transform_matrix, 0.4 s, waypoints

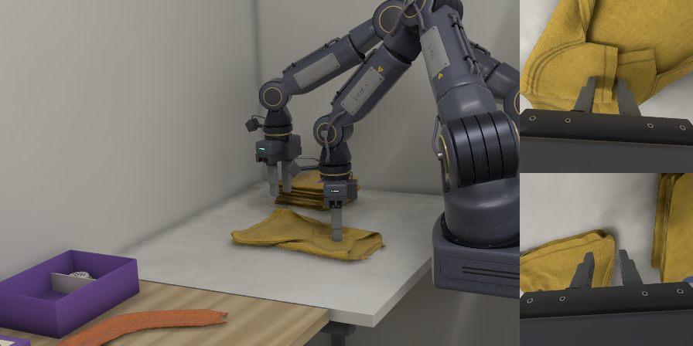R 616 -134 852, 0 0 -100, -22 -97 0, 34. L 421 -13 802, 0 0 -100, 40 -92 0, 29. Base. Camera -308 1589 1362, 48 -85 -23, -87 -48 -5
right matrix: 0.975 -0.224 -0.001 0.616 -0.224 -0.975 -0.002 -0.134 -0.001 0.002 -1.000 0.852; gripper: 0.034
left matrix: 0.917 0.399 -0.001 0.421 0.399 -0.917 -0.002 -0.013 -0.002 0.002 -1.000 0.802; gripper: 0.029
base: 0.000 0.000 0.000

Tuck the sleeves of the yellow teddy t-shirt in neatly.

left matrix: 0.917 0.399 -0.003 0.420 0.399 -0.917 -0.001 -0.011 -0.003 0.000 -1.000 0.802; gripper: 0.020
